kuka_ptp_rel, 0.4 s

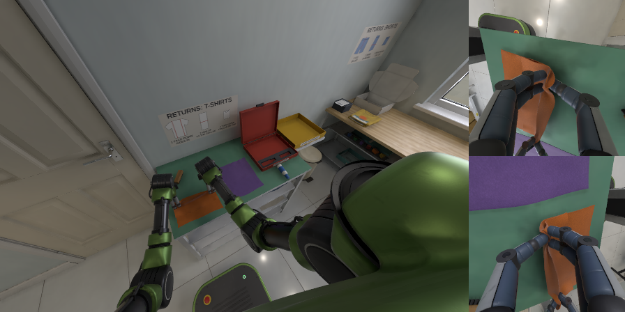R joints -14 16 89 -9 -80 -163, 564 -109 819, -24 -1 -97, -97 6 24, 0, tips 0 -7 143, 12 9 146, -12 9 146. L joints -17 17 88 -10 -80 -160, 562 87 819, -24 0 -97, 97 8 -24, 0, tips 0 8 143, 12 -9 145, -12 -9 145. Torso joints 612. Base. Camera 105 -34 1615, 59 -29 -75, -43 -90 0

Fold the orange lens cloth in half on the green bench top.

R: PTP_REL {A1 1.10, A2 7.69, A3 -13.27, A4 1.00, A5 2.76, A6 -0.72}
L: PTP_REL {A1 1.61, A2 7.75, A3 -13.45, A4 1.56, A5 2.97, A6 -0.99}
L: GRIP(0.0)
